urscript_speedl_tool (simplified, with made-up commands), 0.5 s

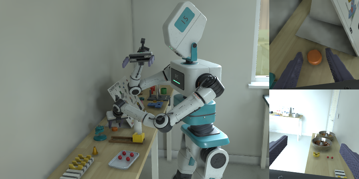R -1 264 1483, -19 13 -97, -98 5 20, 128. L -157 701 1717, -20 74 64, 96 0 29, 56. Base. Camera 739, -1 26 97, 100 4 0

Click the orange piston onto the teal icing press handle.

right: speedl(in_tool([0.000, 0.000, 0.000, 0.00, 0.00, 0.00]), a=5)
right: rq_move(0)
left: speedl(in_tool([-0.008, 0.001, 0.032, 0.00, 0.00, 0.00]), a=5)
left: rq_move(214)
set_base([0.000, 0.000, 0.000])
